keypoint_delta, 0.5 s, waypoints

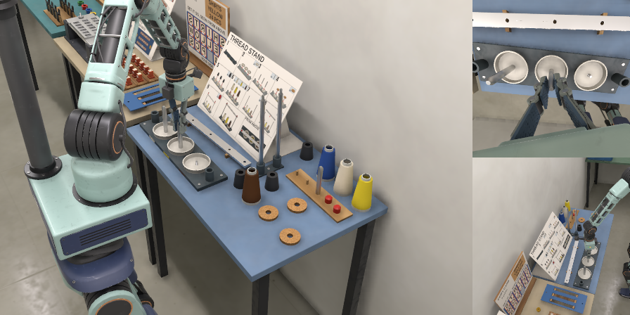R -185 1048 1509, 0 100 0, 81 0 -59, 13. Base. Camera 1151, 0 62 79, 100 0 0

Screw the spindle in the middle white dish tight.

R499499498531500500470500500 B500500500
